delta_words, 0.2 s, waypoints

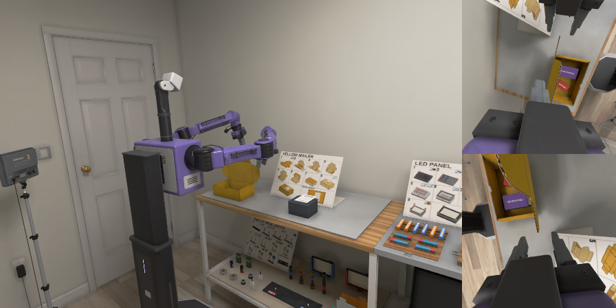R 164 427 1749, -22 94 26, 66 -5 75, 50. L 64 327 1851, 29 95 8, -63 26 -73, 0. Base. Camera 655, -1 20 98, 100 6 0

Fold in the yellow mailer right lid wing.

R left 11 down 46 away 13 close 11 L down 10 tipaway 0 B500500500
